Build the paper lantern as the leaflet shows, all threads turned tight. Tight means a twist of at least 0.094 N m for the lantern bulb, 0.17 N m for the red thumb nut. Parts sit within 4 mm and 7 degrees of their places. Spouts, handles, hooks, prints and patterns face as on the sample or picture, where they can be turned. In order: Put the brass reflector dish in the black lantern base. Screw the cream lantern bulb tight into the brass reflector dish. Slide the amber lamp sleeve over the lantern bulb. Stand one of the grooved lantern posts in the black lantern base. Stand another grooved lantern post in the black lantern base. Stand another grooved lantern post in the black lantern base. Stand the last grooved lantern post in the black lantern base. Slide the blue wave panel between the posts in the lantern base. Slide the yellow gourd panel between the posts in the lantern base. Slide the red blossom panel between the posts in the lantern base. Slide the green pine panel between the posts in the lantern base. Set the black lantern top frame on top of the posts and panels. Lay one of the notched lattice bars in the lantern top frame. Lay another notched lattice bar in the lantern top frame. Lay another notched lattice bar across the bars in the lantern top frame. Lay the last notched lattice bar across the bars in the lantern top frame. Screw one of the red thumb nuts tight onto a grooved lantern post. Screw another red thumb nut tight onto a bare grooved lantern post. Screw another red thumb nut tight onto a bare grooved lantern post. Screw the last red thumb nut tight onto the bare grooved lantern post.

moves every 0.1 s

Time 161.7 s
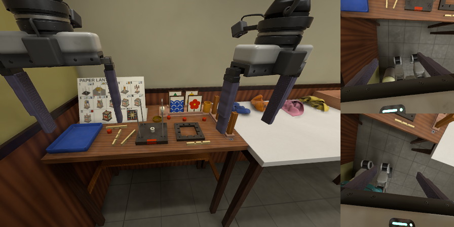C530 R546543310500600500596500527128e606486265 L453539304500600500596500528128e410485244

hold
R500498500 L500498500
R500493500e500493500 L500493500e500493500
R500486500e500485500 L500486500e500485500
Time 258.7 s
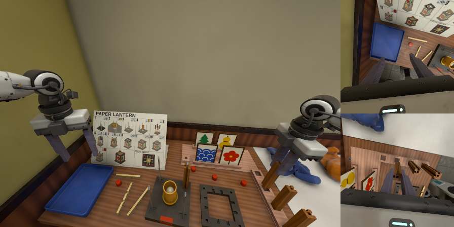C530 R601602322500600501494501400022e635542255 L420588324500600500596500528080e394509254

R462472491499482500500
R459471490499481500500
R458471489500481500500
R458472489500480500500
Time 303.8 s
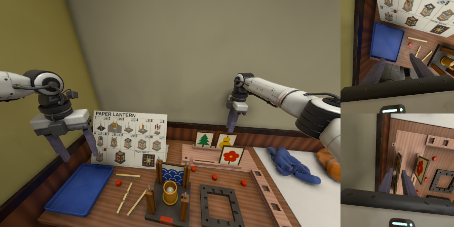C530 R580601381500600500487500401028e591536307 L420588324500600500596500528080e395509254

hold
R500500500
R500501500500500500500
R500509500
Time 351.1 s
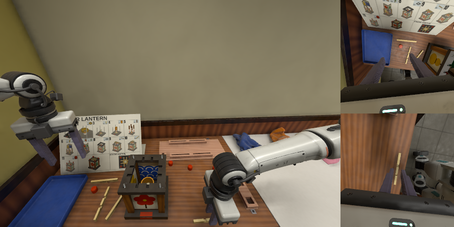C530 R536633296500600500508500400024e607540298 L411588321500600500594500535080e390510249

hold
R500508500
R500516500
R500518500
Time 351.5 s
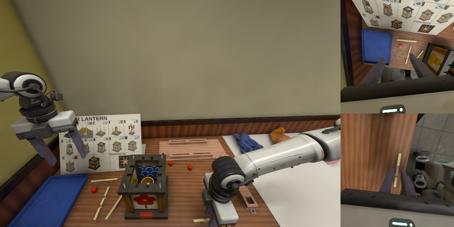C530 R536638296500600499508499400024e606542298 L411588321500600500594500535080e390510249

R500515500501501500500
R499509500
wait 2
R500500500500500500492
hold
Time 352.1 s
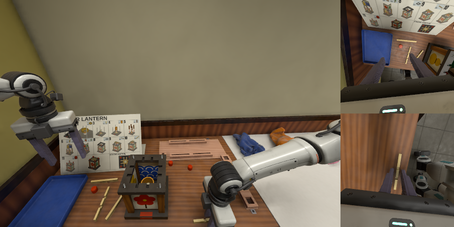C530 R536641296500600500507500400024e605544299 L411588321500600500594500535080e390510249

hold
hold
R501500500500500500493
hold
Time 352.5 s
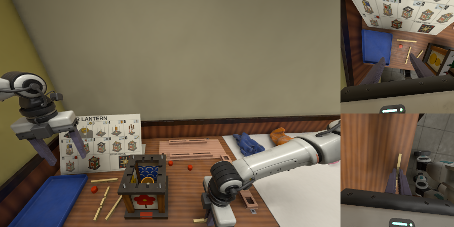C530 R536641296500600500507500400007e605544299 L411588321500600500594500535080e390510249

R500500500500500500497
hold
hold
hold
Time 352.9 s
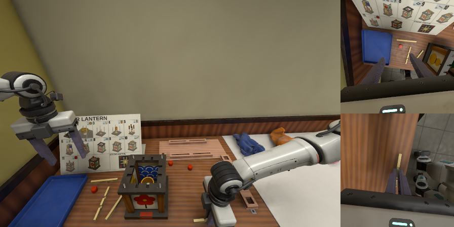C530 R536641296500600500507500400007e605544299 L411588321500600500594500535080e390510249

R500488500
R500476500
R500471500e505484496 Le500500499
R500471500
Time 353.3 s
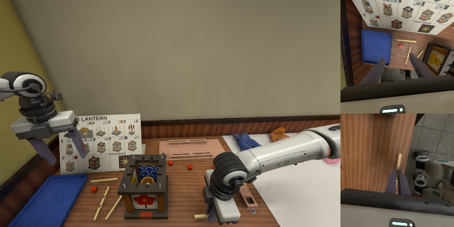C530 R536631296500600501507501400007e607540298 L411588321500600500594500535080e390510249

R500470500
R500470500
R499471500
R497471501
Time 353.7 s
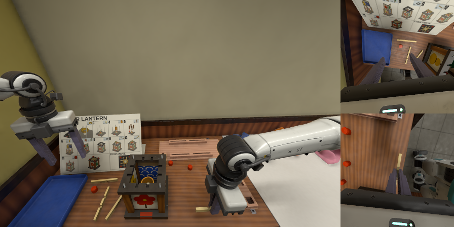C530 R536617296500600501507501400007e609534295 L411588321500600500594500535080e390510249

R493471503
R488471504e491482505
R479470508502500500500
R470468512504501500500
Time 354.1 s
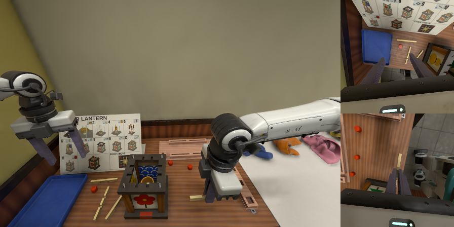C530 R528603299500600503507503400007e605527298 L411588321500600500594500535080e390510249

R463469515504502499500
R459472516504502499500
R457476517504501500500
R455481518504501500500
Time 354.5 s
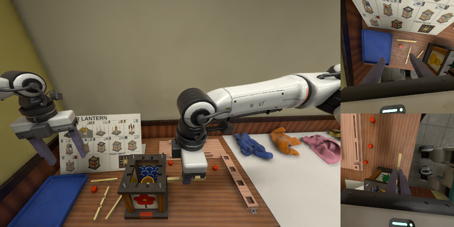C530 R510591306501600509505509400007e587518305 L411588321500600500594500535080e390510249

R454487519505501500500e452487510
R452493520505501500500e452489507
R451500520505502500500
R453505519506502500500
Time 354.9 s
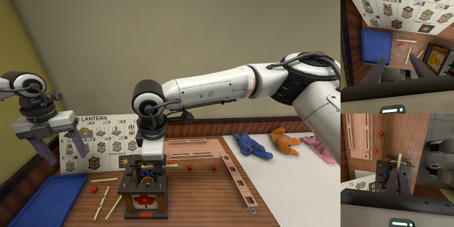C530 R489589315503599515502515401007e564514309 L411588321500600500594500535080e390510249

R460506516505501501500
R469504513504501501500
R484503507
hold
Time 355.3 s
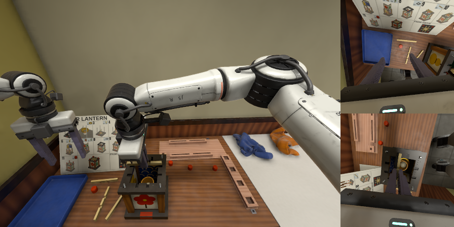C530 R478591319503598520501520402007e550515309 L411588321500600500594500535080e390510249

hold
R501500501
R500501501
R500504503
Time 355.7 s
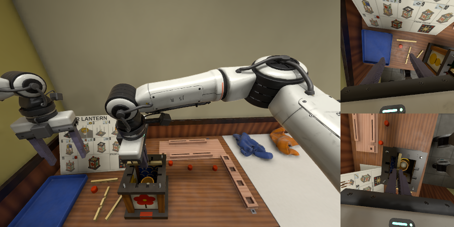C530 R478591319503598520501520402007e550516309 L411588321500600500594500535080e390510249

R501509505
R501511506
R500510506
R500507503
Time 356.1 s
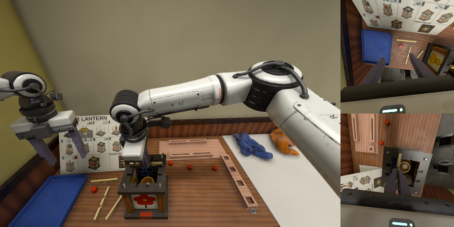C530 R478596321503598520501520402007e550518310 L411588321500600500594500535080e390510249

R500504501
R499502500
R497501500
R498501500500500501500
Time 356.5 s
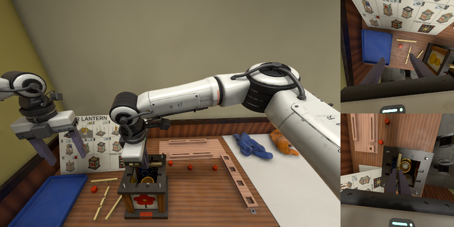C530 R477597322502598520501520402007e550519310 L411588321500600500594500535080e390510249

R500501499500499503500
R500501498
R500501498499500501500
R500501498496500500500
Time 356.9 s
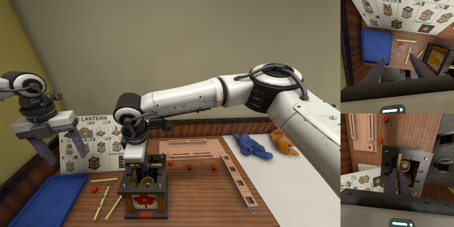C530 R477597321500598519501519402007e552519310 L411588321500600500594500535080e390510249

R501501500492500500500
R501502501489500500500
R500502501489500500500
R500501501493500500500
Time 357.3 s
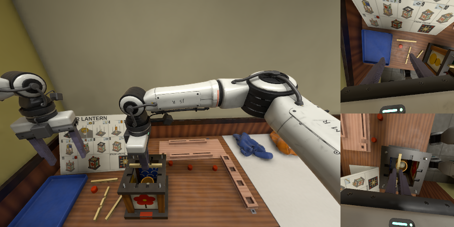C530 R477598321500600503501503400007e552523311 L411588321500600500594500535080e390510249

R500500500
hold
hold
R500501501499500500500
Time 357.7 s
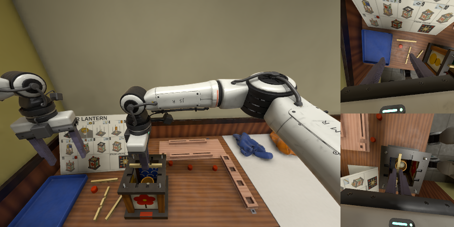C530 R477598321500600503501503400007e552523311 L411588321500600500594500535080e390510249

R500502501497500500500
R500503500
R500503500
hold
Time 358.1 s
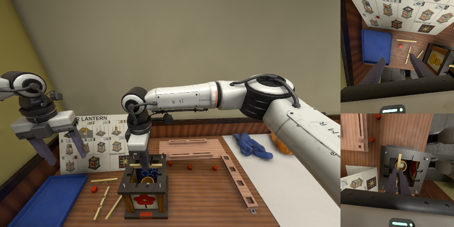C530 R477599321500600500501500400007e552525312 L411588321500600500594500535080e390510249

hold
R500501500500500500511
hold
hold
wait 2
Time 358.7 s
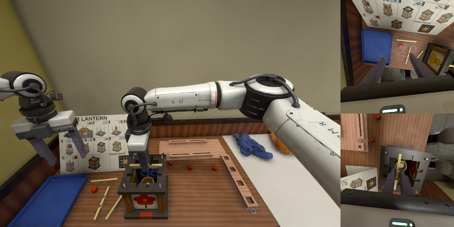C530 R477599321500600500501500400018e552525312 L411588321500600500594500535080e390510249

hold
hold
hold
R501485501 L506513497500503500460
R504472503 L513528493500506500460
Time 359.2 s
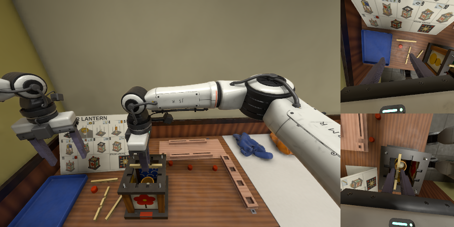C530 R478597321500600500501500400018e552524311 L412590320500600500594500533080e389511249

R520475512500502500500 L517539490500508500460
R536485521500504500500 L520544490500510500500e495520505
R544493527500505500500 L522547490500511500460
R546498528500504499500 L522547489500511500467
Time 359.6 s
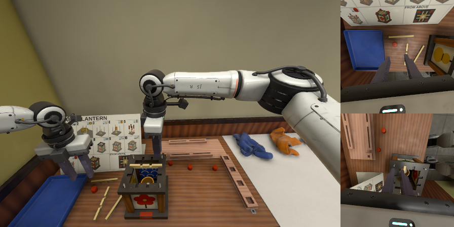C530 R491589330499600500496500400018e564521311 L420609316500600500598500519040e388519252

R546499527500504499500e534501496 L521547488500511500500
R546499527500505500500e533500494 L521545489501510500500
R547499528500505500500 L518538491501509500500
R547499528500505499500 L514530493500507499500
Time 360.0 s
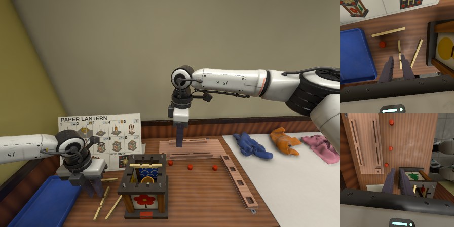C530 R512588342499600500489500401018e580522309 L429629311499600500600501503023e390527257

R546499527500504499500 L508517496
R545500527500504500500 L502505499500501500500
R539500523500504500500
R531500518500503499500
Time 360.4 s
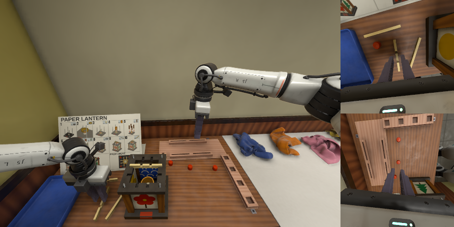C530 R531588354499600500483500402018e589524306 L431633310500600500600500500023e391529258

R517500510
R505500503
hold
hold
hold
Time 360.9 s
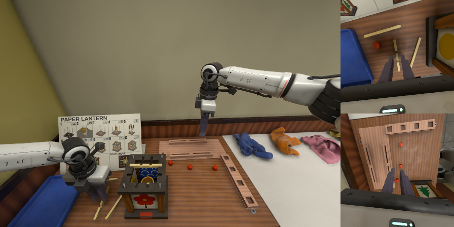C530 R536588356500600500481500402018e591524305 L431633310500600500600500500023e391529258

L499508500
L499516500
R500500500500501500500 L500518499
L500516500e499514501
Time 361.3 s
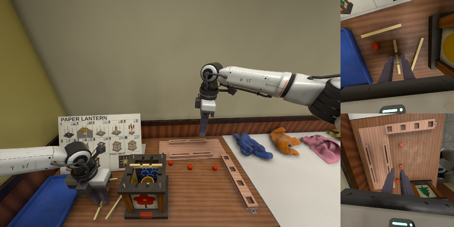C530 R536588356500600500481500402018e591524305 L431638310500600500600500500023e391532259

L500510500e497514499
Le498506499
hold
L500499500500500500492
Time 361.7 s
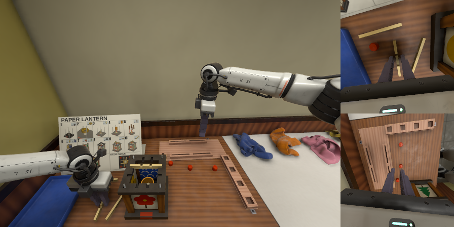C530 R536588356500600500481500402018e591525305 L431641310500600500600500500023e391536259

L500500500
hold
hold
hold
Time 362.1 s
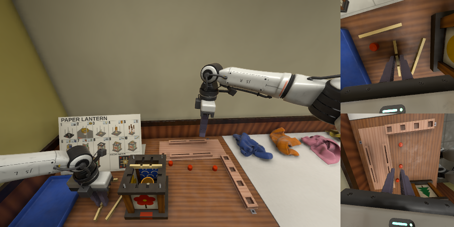C530 R536588356500600500481500402018e591525305 L431641310500600500600500500015e391536259

L500500500500500500494
hold
L500500500500500500497
hold
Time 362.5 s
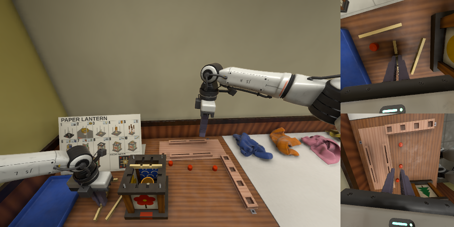C530 R536588356500600500481500402018e591525305 L431641310500600500600500500007e391536259

hold
hold
L500500500500500500497
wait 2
L500488500
L500476500
L501471500
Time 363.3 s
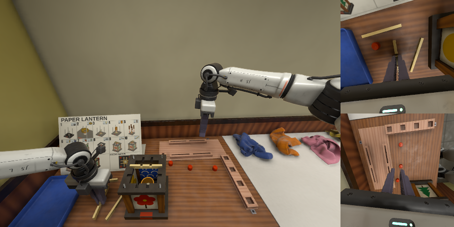C530 R536588356500600500481500402018e591525305 L431636310500600500600500500006e390533258

L500471500
L500470500
L500469500
L500470500
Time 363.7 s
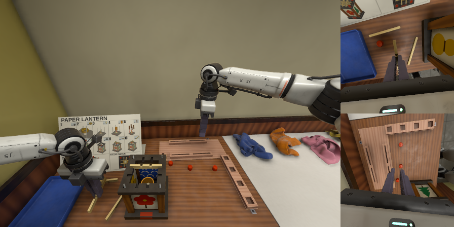C530 R536588356500600500481500402018e591525305 L431623310500600500600500500006e388527255

L500470500e501482495
L502471500e502483496
L506471500500499500500
L510470500500493499500
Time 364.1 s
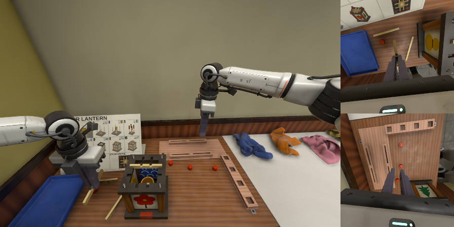C530 R536588356500600500481500402018e591524305 L432609310500600500600500501006e388520253

L516469501500485498500
L526468502501474497500
L534468503502465496500e515477503
L539472504502461496500
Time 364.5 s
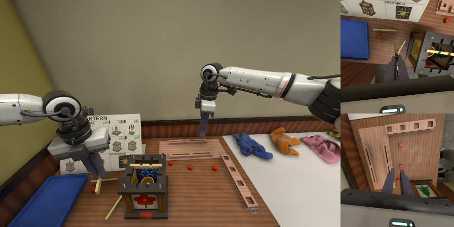C530 R536588356500600500481500402018e591524305 L443595311504600503593495537006e393511253

L541477504503460496500
L541486504504460496500
L540494504504460496500
L540501505505460497500e534480511
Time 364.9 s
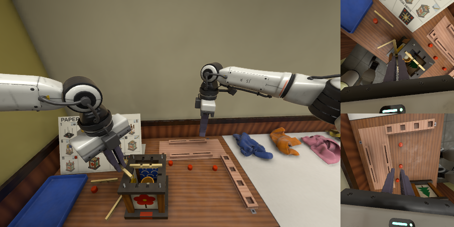C530 R536588356500600500481500402018e591524305 L461588313505599512554488583006e403503257

L539507505505461498500e541480512
L534509503504465499500
L527508503504471499500
L515504502503483499500
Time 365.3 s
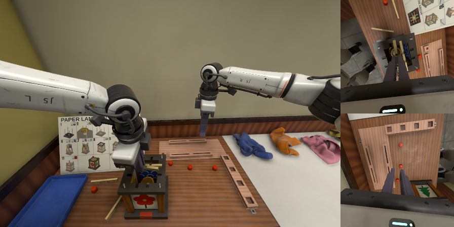C530 R536588356500600500481500402018e591524305 L476591315498598519504481598006e421496262

L504501500
L500500500
hold
hold
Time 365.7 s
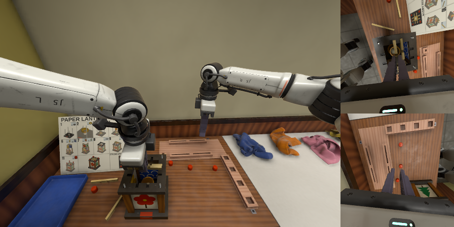C530 R536588356500600500481500402018e591524305 L478591315497598520500480598006e422496263

L500504498
L499509496
L498511495
L499510496
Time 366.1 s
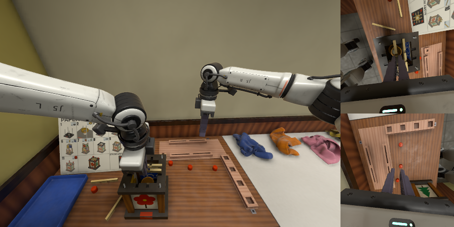C530 R536588356500600500481500402018e591524305 L477595313497598520500480598006e422496263

L499507498
L500504499500499500500
L501502500
L503501500
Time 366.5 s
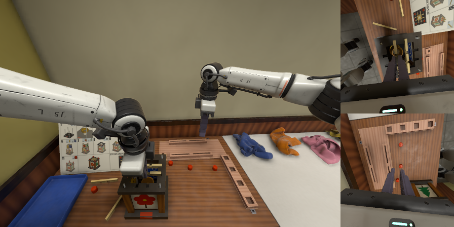C530 R536588356500600500481500402018e591524305 L477597313497598520499480598006e422497264

L502501500500500499500
L501501500500500497500
L499501499
L499501497499501499500
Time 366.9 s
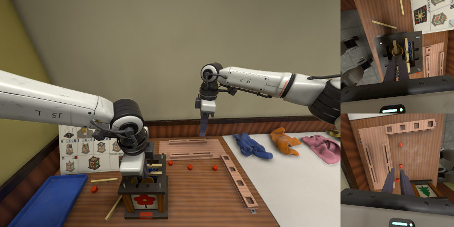C530 R536588356500600500481500402018e591524305 L478597313500598520498480598006e421498263

L500501498495501500500
L500502499491500500500
L500502500490499500500
L500502501490500500500
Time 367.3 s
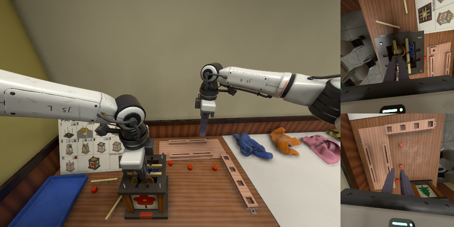C530 R536588356500600500481500402018e591524305 L478598312500600509499491600006e421502266

L500501501493500500500
hold
hold
hold
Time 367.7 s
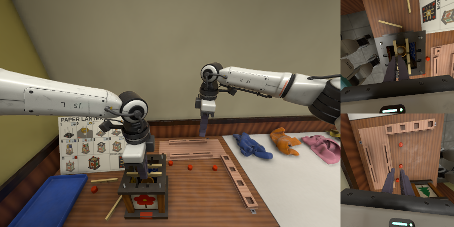C530 R536588356500600500481500402018e591524305 L478598312500600503499497600006e422504268

L499501500499500500500
L499502500497500500500
L500503501
L501503500
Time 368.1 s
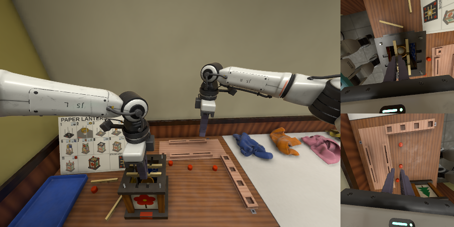C530 R536588356500600500481500402018e591524305 L478599313500600500499500600006e422506269

L500502500
hold
hold
L500501500500500500512
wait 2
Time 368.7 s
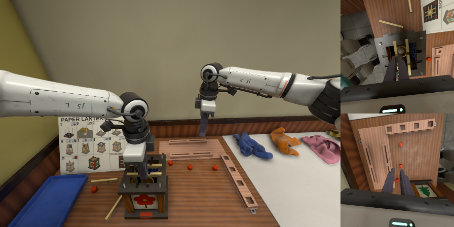C530 R536588356500600500481500402018e591524305 L478599313500600500499500600006e422506269

hold
hold
hold
L500487500
